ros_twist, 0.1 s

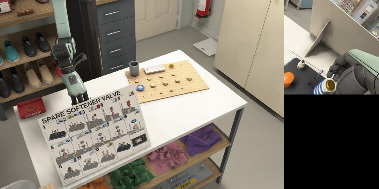R 636 307 126, 0 0 -100, 77 64 0, 36, tips 19 28 149, 31 82 150, 8 83 150, -13 51 67. Base. Camera 1536 791 1042, -73 -16 -66, -20 98 -1

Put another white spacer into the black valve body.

twist: {linear: {x: 0.000, y: 0.000, z: 0.000}, angular: {x: 0.00, y: 0.00, z: 0.00}}
gripper: {position: 0.049}
thumb: {thumb_x: 0.000, thumb_y: 0.000, thumb_z: 0.000}
index: {index_x: 0.000, index_y: 0.000, index_z: 0.000}
middle: {middle_x: 0.000, middle_y: 0.000, middle_z: 0.000}
ring: {ring_x: 0.000, ring_y: -0.010, ring_z: 0.020}
cmd_vel: {linear: {x: 0.000, y: 0.000}, angular: {z: 0.00}}
